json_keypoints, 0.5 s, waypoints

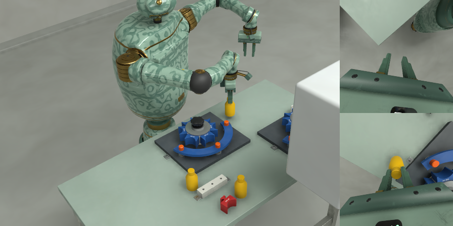R 376 67 93, 0 1 -100, 43 -91 -1, 25. L 336 405 150, 0 -1 -100, -97 -24 0, 30. Base. Camera 1030 -1441 1244, -44 67 -59, 86 50 -8
{"right": {"points": [375.4, 66.3, 212.8, 366.0, 87.7, 92.9, 385.2, 46.8, 92.6]}, "left": {"points": [335.8, 406.4, 269.6, 311.6, 398.7, 149.6, 360.4, 410.7, 149.6]}, "base": [0.0, 0.0, 0.000]}

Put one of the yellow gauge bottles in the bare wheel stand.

{"right": {"points": [386.6, -45.3, 294.5, 382.6, -36.1, 174.5, 391.0, -54.2, 174.5]}, "left": {"points": [335.5, 406.0, 269.9, 311.3, 398.4, 149.9, 360.2, 410.4, 149.9]}}
